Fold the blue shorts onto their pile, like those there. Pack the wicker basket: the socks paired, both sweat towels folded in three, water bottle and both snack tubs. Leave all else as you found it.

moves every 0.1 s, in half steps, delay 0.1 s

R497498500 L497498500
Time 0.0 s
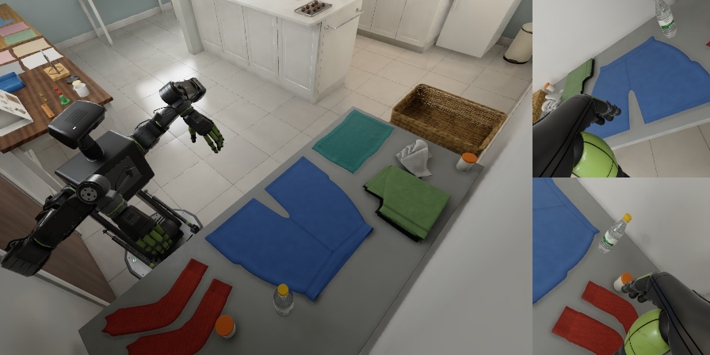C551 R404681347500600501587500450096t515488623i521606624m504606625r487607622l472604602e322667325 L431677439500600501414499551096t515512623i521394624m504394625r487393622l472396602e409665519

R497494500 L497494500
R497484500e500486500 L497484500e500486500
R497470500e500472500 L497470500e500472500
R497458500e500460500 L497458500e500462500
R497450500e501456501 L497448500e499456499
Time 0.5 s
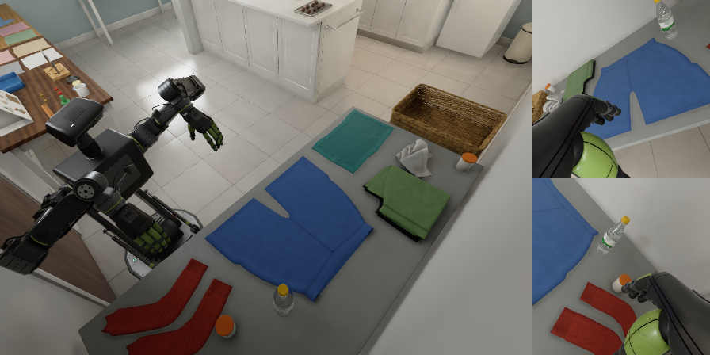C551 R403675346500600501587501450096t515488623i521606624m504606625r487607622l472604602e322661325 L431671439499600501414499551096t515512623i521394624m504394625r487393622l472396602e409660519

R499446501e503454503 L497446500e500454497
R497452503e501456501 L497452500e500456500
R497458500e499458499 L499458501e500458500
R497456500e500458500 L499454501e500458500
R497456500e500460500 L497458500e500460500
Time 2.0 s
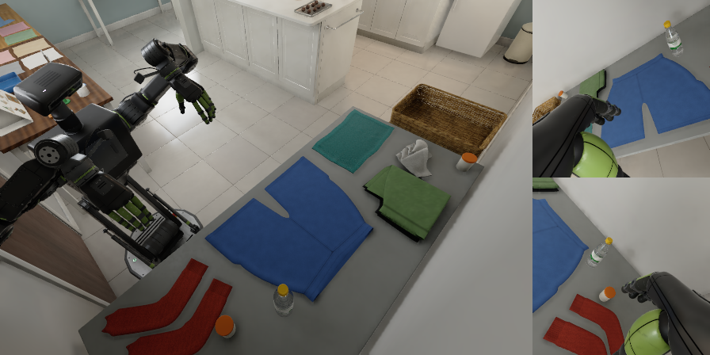C551 R404645346500600501587501450096t515488623i521606624m504606625r487607622l472604602e322630325 L431640439500600501414499551096t515512623i521394624m504394625r487393622l472396602e408629519

hold
hold
hold
hold
B500503497
B501508492
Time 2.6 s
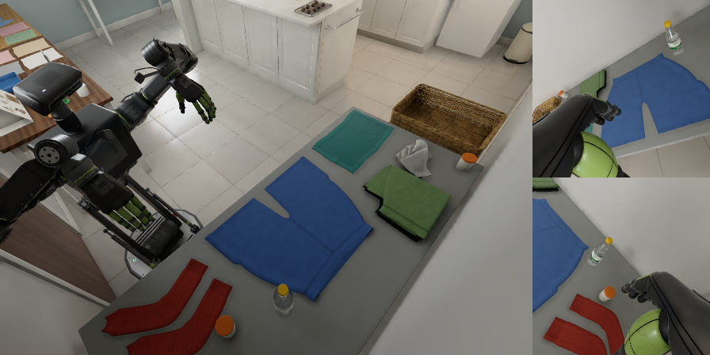C551 R403645346500600501587501450096t515488623i521606624m504606625r487607622l472604602e322631326 L431640439499600501414499551096t515512623i521394624m504394625r487393622l472396602e409629519

B501514487
B502519482
B502525477
B503530472
B503535467
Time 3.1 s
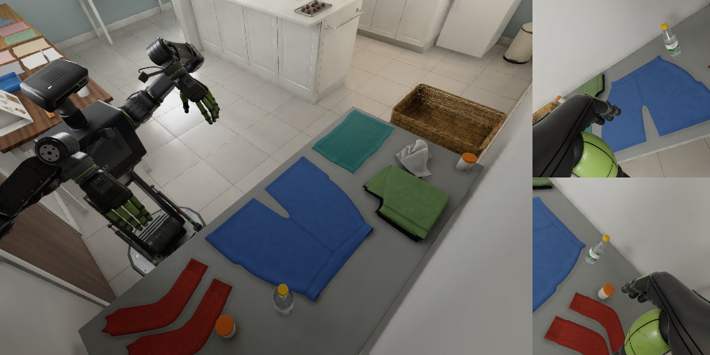C551 R403645348500600501583501445096t515488623i521606624m504606625r487607622l472604602e320631334 L436640439500600501417499556096t515512623i521394624m504394625r487393622l472396602e421629521

B504539463
L499498501 B504543459
B505547456
B506551452
B507555448
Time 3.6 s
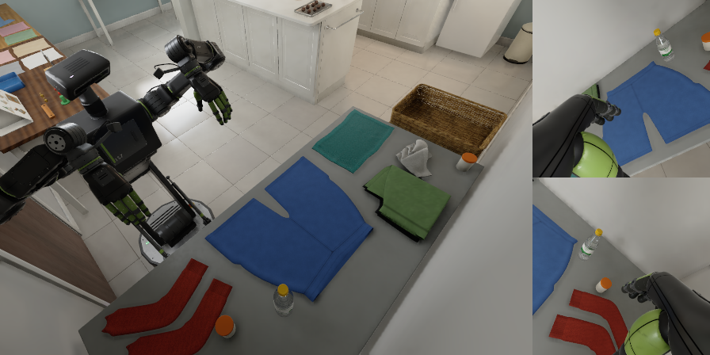C551 R402645353500600501574501433096t515488623i521606624m504606625r487607622l472604602e318631353 L448640438500600501427499568096t515512623i521394624m504394625r487393622l472396602e447629521

B507558445
B507560443
B507562442
B508564439
B509566437
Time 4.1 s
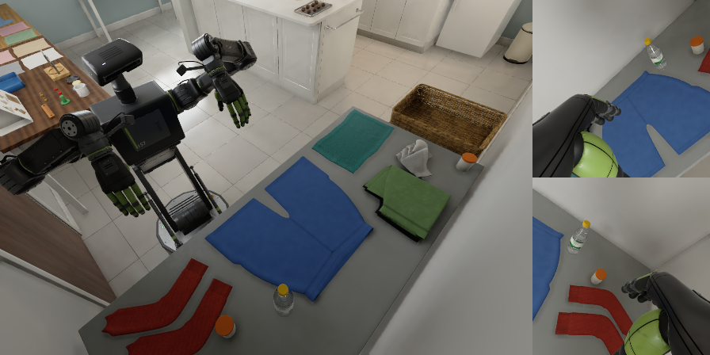C551 R402645361500600501558501419096t515488623i521606624m504606625r487607622l472604602e320631378 L465640434500600501442499582096t515512623i521394624m504394625r487393622l472396602e482629515

B509566437
B508567436
B508566437
B509567436
B509566437
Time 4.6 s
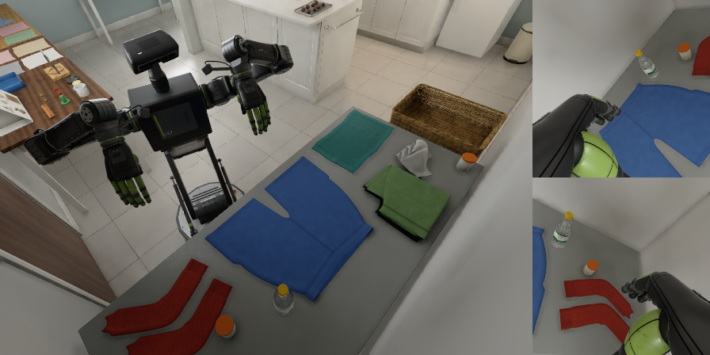C551 R404645369500600501537501407096t515488623i521606624m504606625r487607622l472604602e328631405 L483640426500600501463499593096t515512623i521394624m504394625r487393622l472396602e518629500

B508565439
B507563441
B507561442
B507558445
B507555447
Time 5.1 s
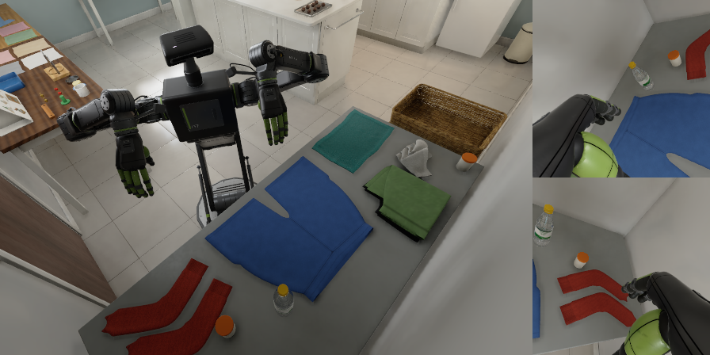C551 R408644376500600501516501401096t515488623i521606624m504606625r487607622l472604602e341631428 L497640414500600501485499599096t515512623i521394624m504394625r487393622l472396602e547629479

B506552451
B505548454
B505544458
B504540462
B503535467
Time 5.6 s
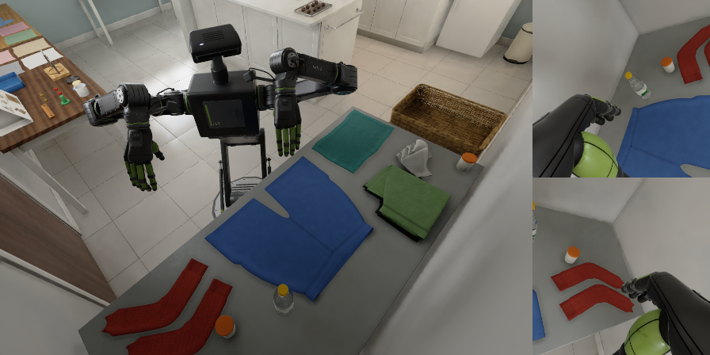C551 R412644380500600501499501400096t515488623i521606624m504606625r487607622l472604602e354631443 L506640402500600501502499600096t515512623i521394624m504394625r487393622l472396602e566629458

R497498503 B503530471
B503525476
B502521481
B501515486
B500509491
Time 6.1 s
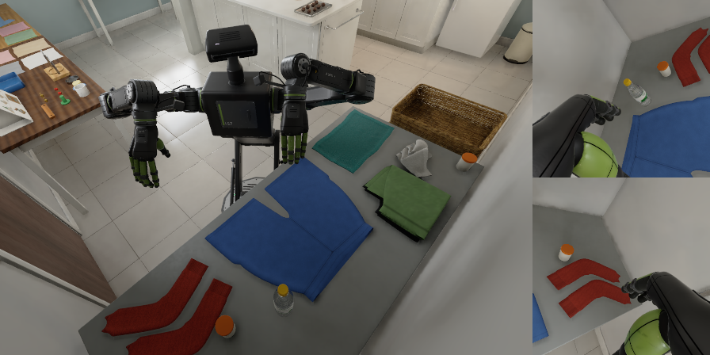C551 R414645382500600501490501401096t515488623i521606624m504606625r487607622l472604602e361631449 L510640396500600501511499599096t515512623i521394624m504394625r487393622l472396602e573629448

B500504496
hold
hold
hold
hold
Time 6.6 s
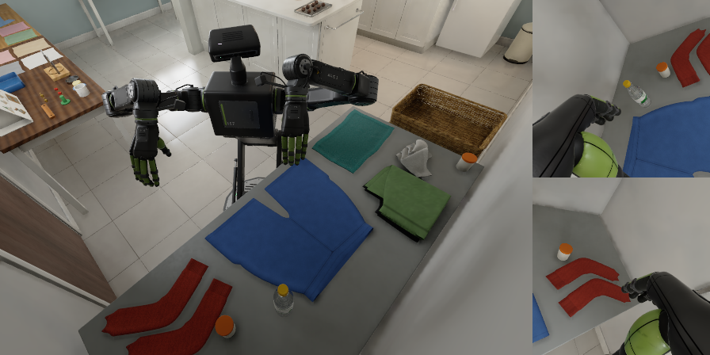C551 R414644383501600500488501401096t515488623i521606624m504606625r487607622l472604602e363630450 L510640395501600501513499599096t515512623i521394624m504394625r487393622l472396602e575629446

hold
hold
hold
hold
R501504501500502500500t500510501i500490501m500489500r500489500l500492504 L506506492500502500500t500490501i500510501m500511500r500511500l500508504
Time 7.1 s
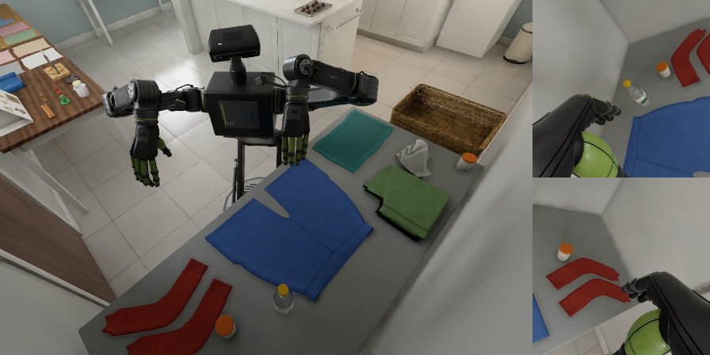C551 R414644383501600501488501401096t515488623i521606624m504606625r487607622l472604602e363630450 L510640395500600501513499599096t515512623i521394624m504394625r487393622l472396602e575629446

R506514500500504500500t500512501i500488501m500488500r500488500l500491505 L514516477499504499500t500489501i500512501m500512500r500512500l500509505
R513524499500506500500t500514501i500487500m500488500r500489500 L523528460499506499500t500486501i500513500m500512500r500512500
R516532499500508500500t500512500i500489500m500488500r500488500l501493503 L528538449500510497500t500488500i500511500m500512500r500512500l501507503
R518542496500510500500t500512500i500489500m500488500r500488500l501491503 L534548441499512496500t500488500i500511500m500512500r500512500l501509503
R518550496500512500500t500505500i500495500m500495500r500495500l500490502 L535554434497512497500t500495500i500503500m500501500r500507500l500508502
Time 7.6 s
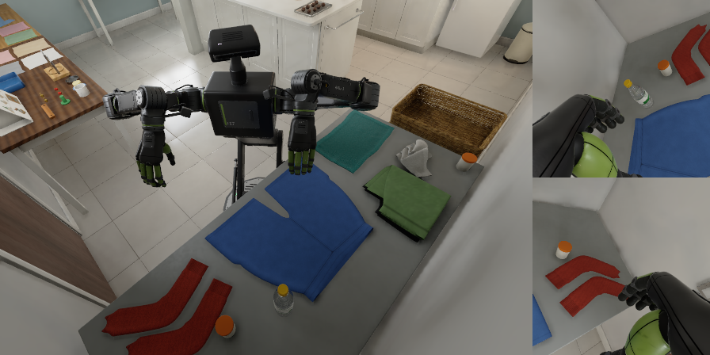C551 R417651382501600501483501401068t515506625i521588625m504589625r488589622l472593608e363632448 L516648385502600501519499598068t515495625i521412625m504411625r488411622l472407608e577634445

R518552496499512501500t500504500i500496500m500495500r500496500l500494501 L534558432497512497500t501482499i500510500m500504500r500504500l500507501
R520554497497512500500t500506500i500497500m500498500l500497500 L533562434499514496500t500496500i500503500m500502500r500502500
R518556496499512499500t500502500i500498500m500497500r500497500 L530562436499514496500t501484498i500510499m500508499e503528489
R516558496500514500500t500508500i500495500m500497500 L526562438497512497500t499506500i500498500m500502500e501524490
R514560497500512500500t500499500i500501500m500499500 L523564441496512496500e499524487
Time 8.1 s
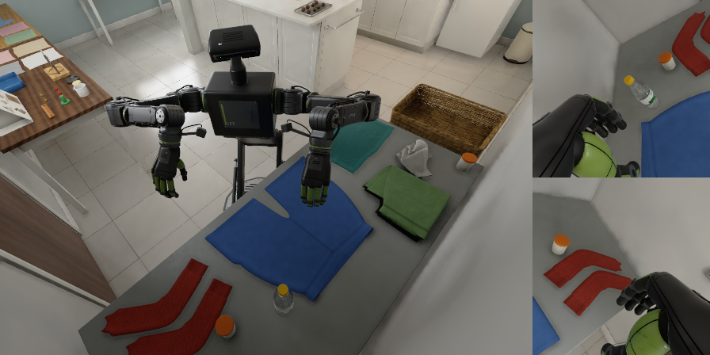C551 R423668380500600500470500404052t515514625i521581625m504582625r488583622l473584610e366637443 L526666365505600499532499595042t516479624i521423625m504419625r488417622l473416610e579644442

R514562497500512500500t500498500i500501500 L521566442496514496500e494524483
R514564497500512500500m500501500 L517568443497514497500t500504500
R514566497500512500500 L513568448497512497500
R513566496500512500500 L510568451497512497500
R511568494500512500500 L507570453499512496500
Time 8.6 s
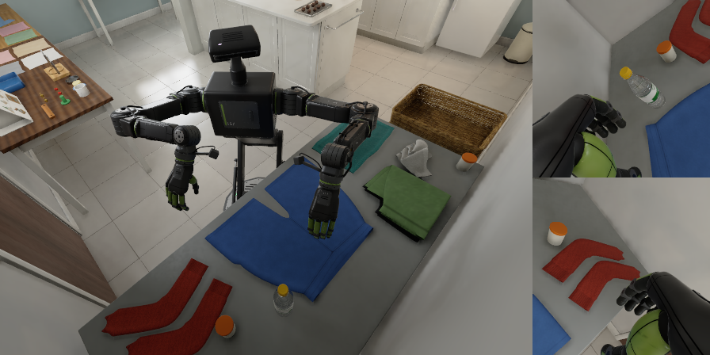C551 R427684379500600500461500408054t515512625i521581625m504582625r488582622l473584609e368642440 L530683351508600497542500591054t515488624i521419625m504418625r488417622l473416610e578650438

R510570496497512500500 L506572455499512496500
R510572496497510500500 L503572458497510497500
R511574497500510500500 L500574458497508500500
R511576497500510500500 L499578459499508501500e470530467
R510580496500510500500 L499582459500508500500
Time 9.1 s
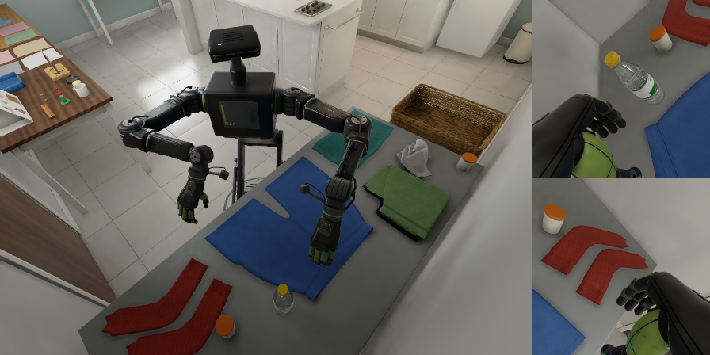C551 R431706377500600500451500413054t515512625i521581625m504582625r488582622l473584609e373653434 L532706337509600495552500586055t515488624i521419625m504418625r488417622l473416610e571659429

R507584496500510500500 L494582460499508499500
R507588496500510500500 L492584463499506499500
R507586496499508499500 L490584465497506500500
R507580499499508499500 L492578469499506501500
R504570499500508500500 L490568476500506500500
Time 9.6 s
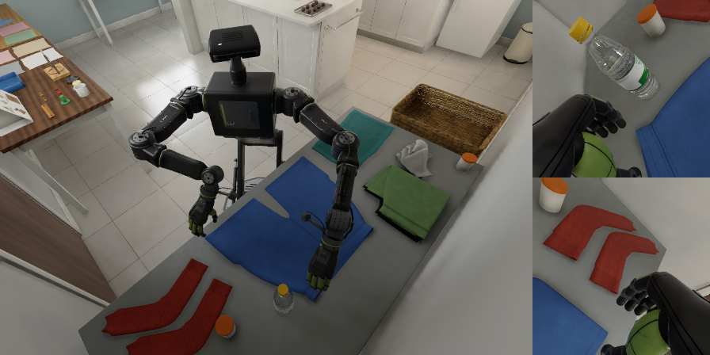C551 R433729376500600500444500417054t515512625i521581625m504582625r488582622l473584609e379665430 L530729326508599494557500582055t515488624i521419625m504418625r488417622l473416610e559671421

R503554500500506500500 L489550483499504499500
R503536500 L492534489499504499500
R499516501 L496514496
R499504501500502500500 L497504503
L499496504
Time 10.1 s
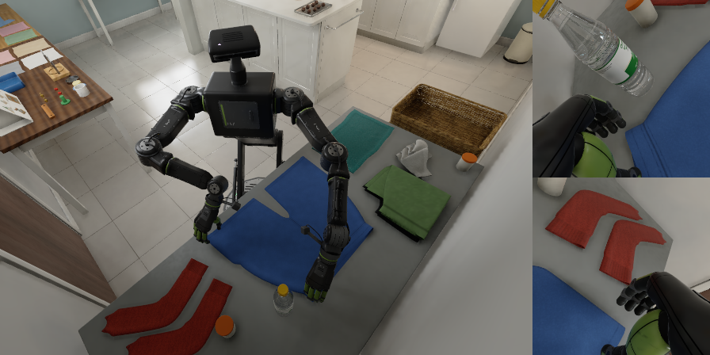C551 R434738375500600500441500419054t515512625i521581625m504582625r488582622l473584609e381670429 L529738323509599494559500580055t515488624i521419625m504418625r488417622l473416610e552677417

R500496503
hold
hold
R497496503 L496494504
R496494504 L496492504
L497492506
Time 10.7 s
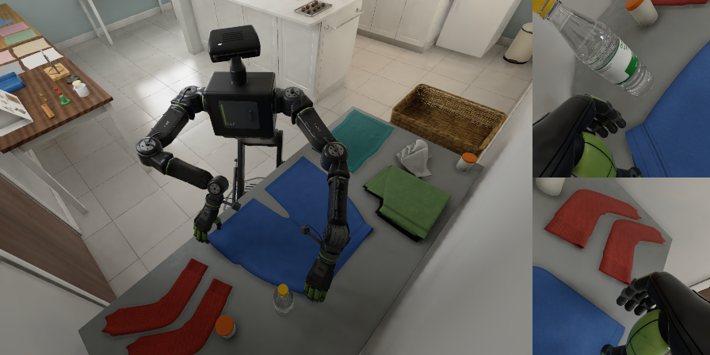C551 R434738375500600500441500420054t515512625i521581625m504582625r488582622l473584609e381670429 L529738323509599494559500580055t515488624i521419625m504418625r488417622l473416610e553677418

hold
hold
hold
R499502501 L497500503
R499504501 L497502503
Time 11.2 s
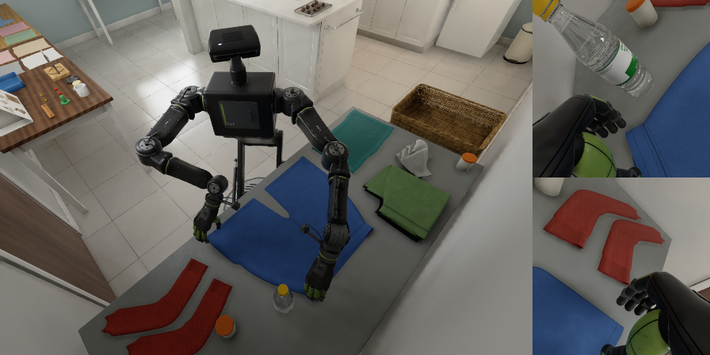C551 R434737375500600500441500420054t515512625i521581625m504582625r488582622l473584609e381670429 L529737323509599494559500581055t515488624i521419625m504418625r488417622l473416610e553677418

R499508501 L497506503
R500510503 L497510503
R499514504 L496512501
R497516503 L496514501
R497516503 L494516503
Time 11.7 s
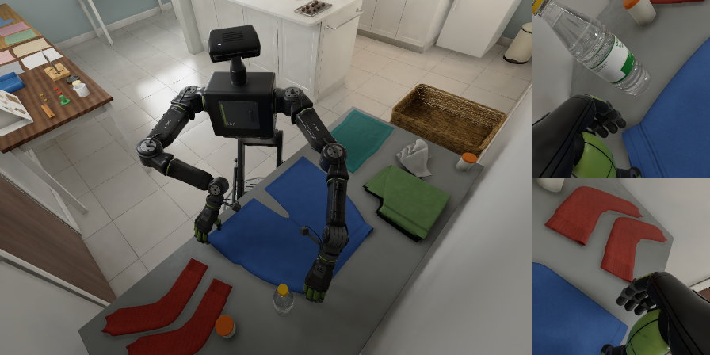C551 R434741376500600500441500420054t515512625i521581625m504582625r488582622l473584609e381672429 L528741323509599494559500580055t515488624i521419625m504418625r488417622l473416610e551679417

R500516503 L494516503
R500516503 L496514501
R499516501 L497514503
R499514501 L497512503
R497512503 L497510503
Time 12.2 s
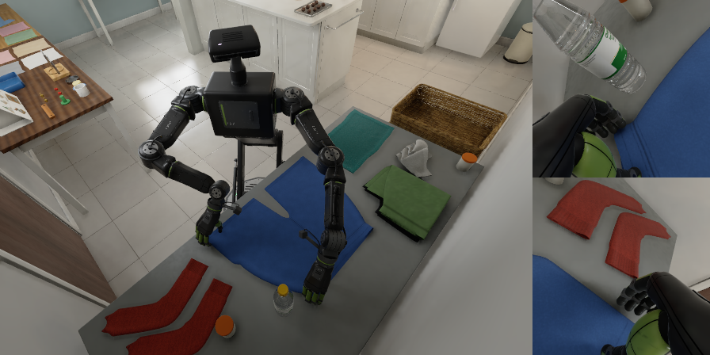C551 R434746376500600500441501419054t515512625i521581625m504582625r488582622l473584609e382674429 L528746322509599494559500581055t515488624i521419625m504418625r488417622l473416610e549681417

R497508503 L496506504
R499506501 L497504503
hold
hold
hold
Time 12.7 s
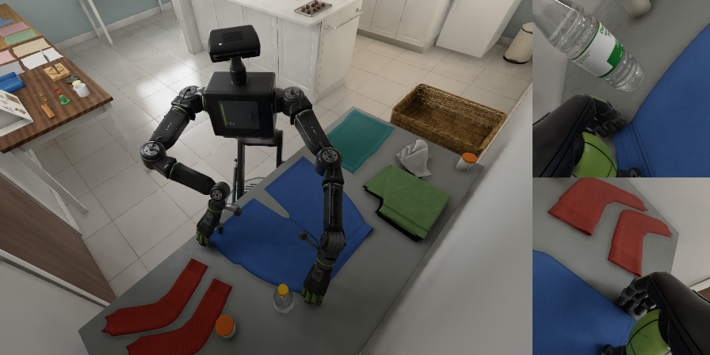C551 R434748376500600501441501420054t515512625i521581625m504582625r488582622l473584609e382675429 L527747322509599494559500581055t515489624i521419625m504418625r488417622l473416610e547682416

R499504501 L499502504i500499500
R499508501
L499502504
Rt501500500
hold
R499506504499500501500
hold
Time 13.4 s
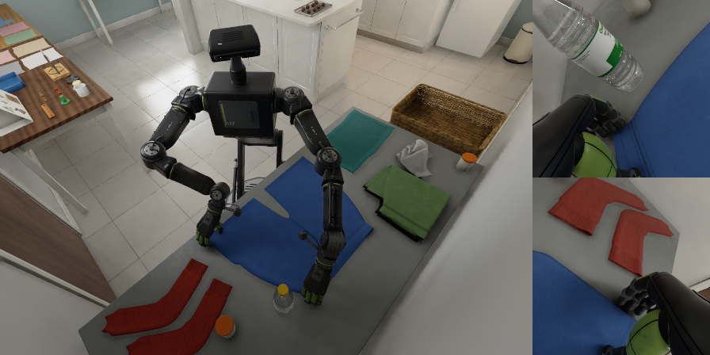C551 R434748375501600501441501420055t514512624i521581625m504582625r488582622l473584609e383676429 L527747322509599494559500581055t515488624i521418625m504418625r488417622l473416610e547683416

Lt501499501
Rt501505500i500495500m500495500r500495500l500496500 Lt501494501i500505500m500505500r500505500l500504500
Lt500495500
Ri500495500m500495500r500495500 Li500505500m500505500r500505500
Rt501505500i500495500m500495500r500495500l500497500 Li500505500m500505500r500505500l500503500
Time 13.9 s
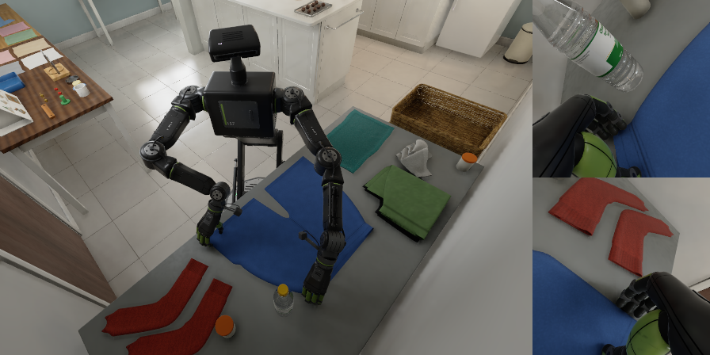C551 R434748376501600500441501419049t514513624i521577625m504577625r488578622l473580610e383676429 L527747322509599494559500581049t514487625i521423625m504422625r488422622l473420610e547683416

Ri500495500m500495500r500495500l500497500 Lt501496500i500505500m500505500r500505500l500503500
Rt501505500i500495500m500495500r500495500l500497500 Lt501495500i500505500m500505500r500505500l500503500
Rt501500500i500495500m500495500r500494500l500496500 Li500505500m500505500r500505500l500503500
Ri500495500m500495500r500494500l500496500 Lt500494500i500505500m500505500r500505500l500503500
Ri500495500m500495500r500494500l500496500 Li500506500m500506500r500505500l500504500
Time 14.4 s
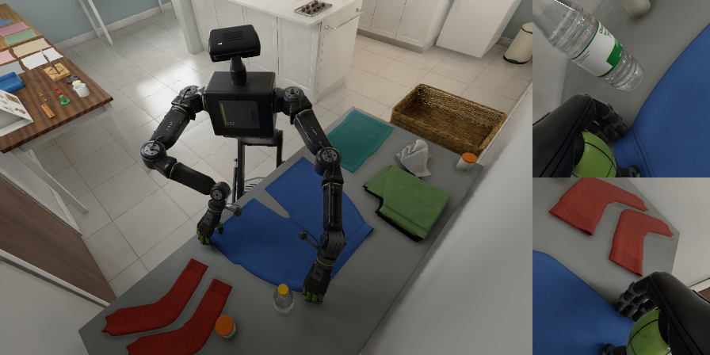C551 R434748376501600500441501419041t514513624i521569625m504569626r488569622l473575610e383676429 L527747322509599494559500581041t515486625i521429626m504430626r488430622l473424610e547683416

Ri500495500m500495500r500494500l500496500 Lt500494500i500506500m500506500r500505500l500504500
Ri500495500m500495500r500494500l500496500 Lt501493500i500506500m500506500r500505500l500504500
Ri500494500m500494500r500494500l500495500 Lt501492500i500506500m500506500r500505500l500504500
Ri500494500m500494500r500494500l500495500 Li500506500m500506500r500505500l500505500
Ri500494500m500494500r500494500l500495500 Lt500491500i500506500m500506500r500505500l500505500
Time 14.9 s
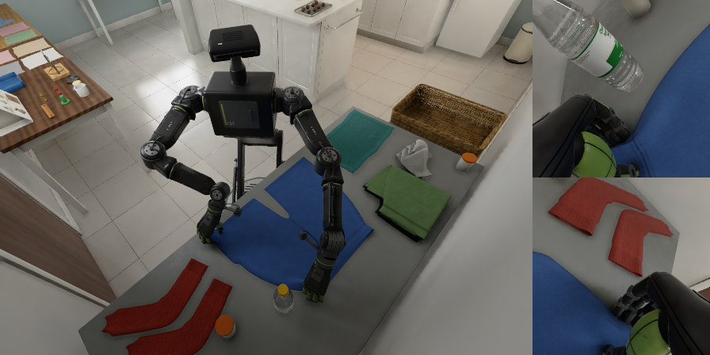C551 R434748376501600500441501420034t514512624i521561626m504561626r488560622l472568610e383676429 L527747322509599494559500581028t515482625i521438626m504439626r488438622l472431610e547683416

Ri500494500m500494500r500494500l500494500 Lt500491499i500507499m500506499r500505500l500506500
Ri500494499m500494499r500494500l500494500 Lt500495499i500507499m500506499r500505500l500506500
Ri500493499m500494499r500494500l500494500 Li500506500m500506500r500505500l500506500
Ri500494500m500494500r500494499l500494500 Li500505500r500506500l500506500
Ri500495500r500495499l500494500 Li500506500m500505500r500506500l500506500
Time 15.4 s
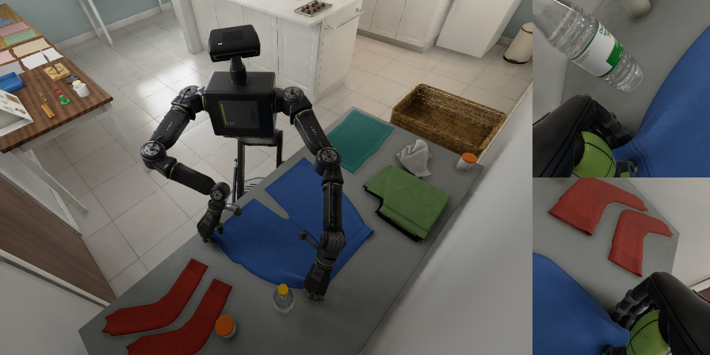C551 R434748375501600500441500420025t514512624i521553626m504552625r487550622l472559610e383676429 L527747322509599494559500581016t515479625i521447626m504447626r488446622l472440610e547683416

Ri500494499m500495500l500494500 Li500506499m500506500r500506500l500506500
Rt501516499i499494498m500498499l501492500 Lt501495499i500503499m500501499r500505500l500508500
Rt502533494i498486494m500494496 Lt502478495i499508496m500504497l501507500
Rt504546486i498480490m501490494 Lt504463488i499516492m501507495
Rt504540484i499480489m501489495 Lt505456481i498518490m501511495
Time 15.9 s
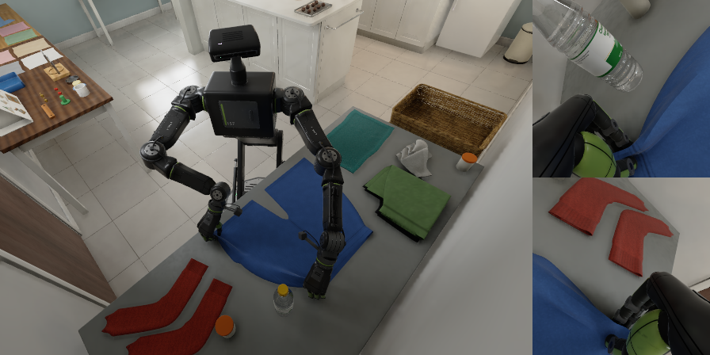C551 R434748376501600500441500419002t516528623i518544623m504546623r488547621l473549610e383676429 L527747322509599494559500581004t515473624i520455624m504452624r488453622l472450610e547683416

Rt504537483 Li499519489m501511495
Rt504537483 Lt505462481i498522488m501512494
Rt504538482i498481489 Lt505461481i497523488m501513494
Rt504539482
Rm501490494 Lt505460480
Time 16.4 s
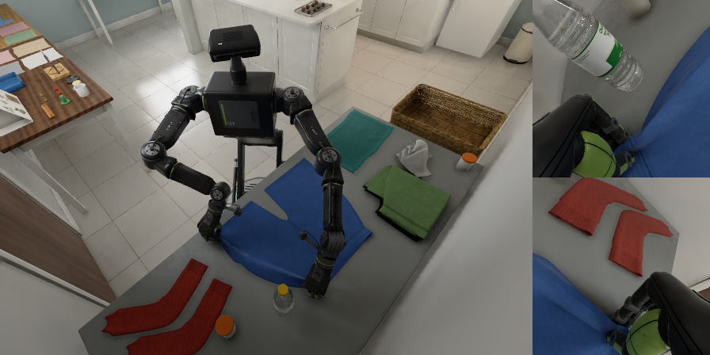C551 R434748376500600500441500419000t516530623i521545624m505545624r488547621l473549610e383676429 L527747322509599494559500580001t516468624i521452625m504453626r488453622l473451610e547683416

Lt505459480m501512493
hold
hold
Lt505459479
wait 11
R497496503500500500500 L499500504
R497486503 L499496504
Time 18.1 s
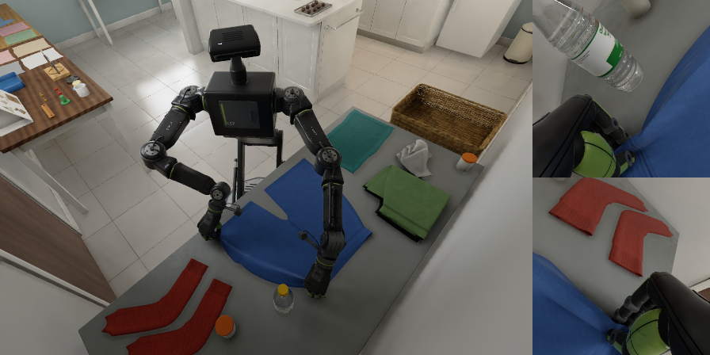C551 R434748376500600500441500419000t517531623i521546624m503545624r488547621l473549610e383675429 L527747322509599494559500580001t516468624i522452625m504452626r488453622l473451610e547683416

R499470504499498499500 L499492504
R501456507497498497500 L500486506e507488501
R504448513496498496500 L500480506
R508442514496498496500 L501476507
R508442514497498494500 L501478507
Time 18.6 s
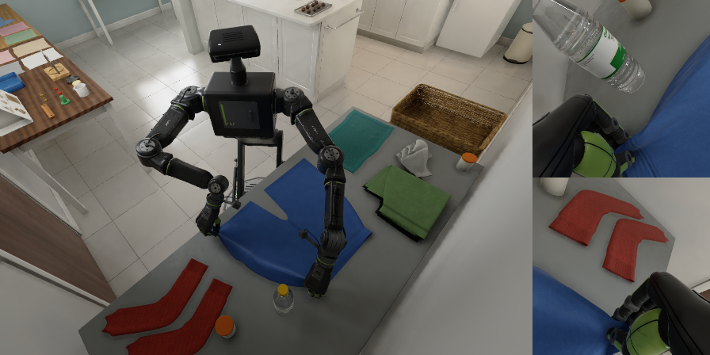C551 R435737377503600498442500418000t517532623i521547624m504544624r488547621l473549610e379670430 L528744323509599494559500580001t516468624i522452625m504452626r488453622l473451610e550680417

R510442516497498494500 L503478506
R511446517497498494500 L501478507
R513448518496498496500 L501478507
R513452518497498497500 L504480507
R514452520499498496500 L503480508
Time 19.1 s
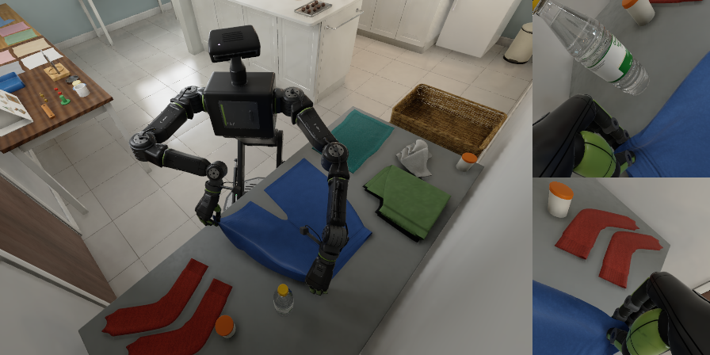C551 R439723381507600495444500417000t517532623i521547624m504544624r488547621l473549610e378663430 L529740324509599494559500580001t516468624i522452625m504452626r488453622l473451610e554677418

R516456521497498494500 L503480508499500501500
R517456523497498494500 L503480508497500503500
R518458524496498496500 L504480510496500501500
R521458527496496496500 L504480510496500501500
R525460531497496494500 L506480511497500503500
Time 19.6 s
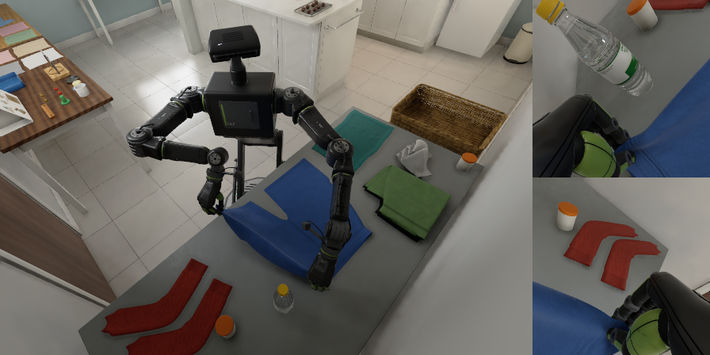C551 R444712387512599492445500416000t517532623i521547625m504544624r488547621l473549610e378658431 L530735325507599492559502580001t516468624i522452625m504452626r488453622l473451610e559675421

R527462533497496494500 L507480510497500503500
R528462534497496494500 L507482510497500503500
R530464535497496494500 L506482511497500503500
R532466538497498494500 L507482513496502501500
R532468538497498494500 L508482511496502501500
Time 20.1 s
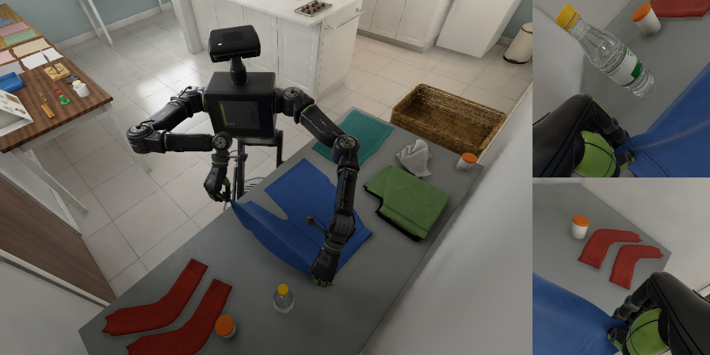C551 R453703395517598490448500415000t517532623i521547625m504544624r488547621l473549610e381653430 L532731328505599489560506580001t516468624i522451625m504452626r488453622l473451610e564674424

R532472538497496494500e520474497 L507482510
R527476533497496494500e520462500 L506484511499500501500e514490506
R520482525e518468501 L504488510499500501500
R513488518499498499500e513486499 L503492508499500501500
R506492511499500499500
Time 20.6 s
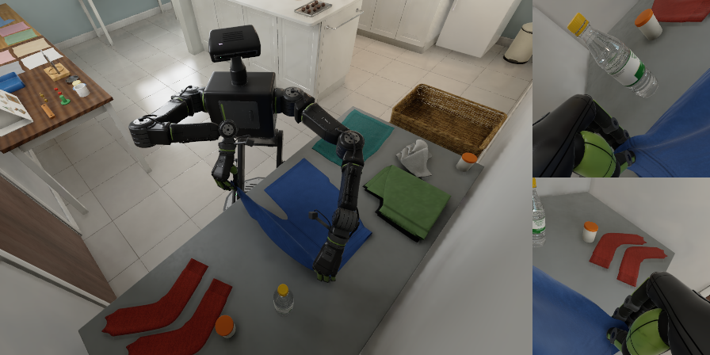C551 R460698403520597488450500414000t517532623i521547625m504544624r488547621l473549610e386647430 L534728330503599487560508580001t516468624i522451625m504452626r488453622l473451610e568672426

hold
hold
R497498503
hold
hold
